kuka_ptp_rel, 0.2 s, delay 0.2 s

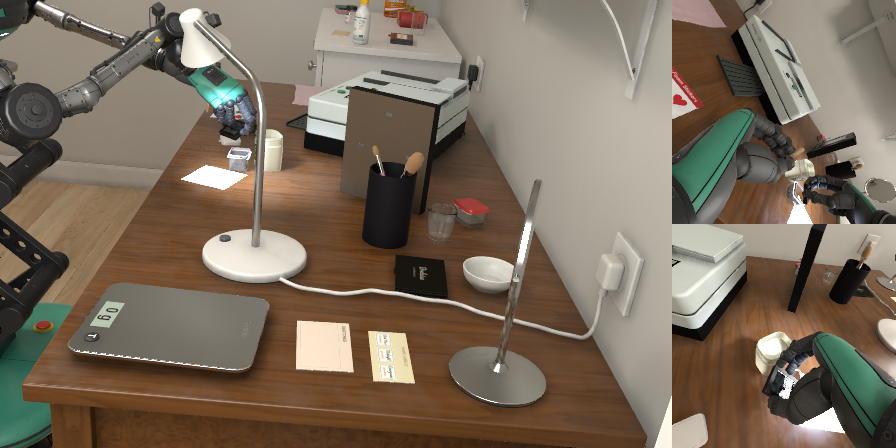R joints 41 2 -50 96 -6 -91 89, 535 72 83, 17 35 -92, 85 -52 -4, 37, tips 14 20 124, 24 72 125, 6 71 125, -10 43 56, -22 42 51. L joints -33 50 11 126 5 0 138, 453 243 141, 54 -84 -3, -82 -53 23, 0, tips 15 -41 124, 24 -53 125, 7 -54 125, -11 -43 56, -22 -42 51. Torso joints 219. Base. Camera 737 -1382 529, 1 91 -41, 100 3 9

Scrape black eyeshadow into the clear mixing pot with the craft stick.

R: PTP_REL {A1 -2.87, A2 3.16, A3 0.79, A4 2.96, A5 0.41, A6 6.26, A7 6.27}
R: GRIP(21.8)
L: PTP_REL {A1 -0.02, A2 0.01, A3 0.02, A4 -0.04, A5 0.01, A6 0.05, A7 0.01}
